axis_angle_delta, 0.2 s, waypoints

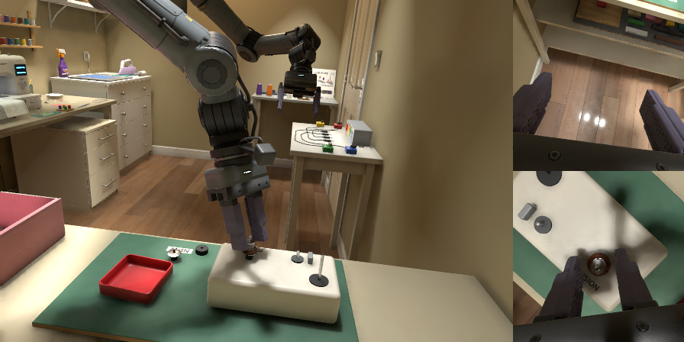R 393 -518 901, 29 -22 -93, -61 -79 0, 36. L 455 4 1034, 1 -69 -72, -100 -5 3, 94. Base. Camera 441 -1014 1190, -9 94 -33, 99 12 7

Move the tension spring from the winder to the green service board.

right position: 0.0 0.0 -0.1; gripper: 1.1
left position: 0.0 0.0 0.0
base: 0.0 0.0 0.0
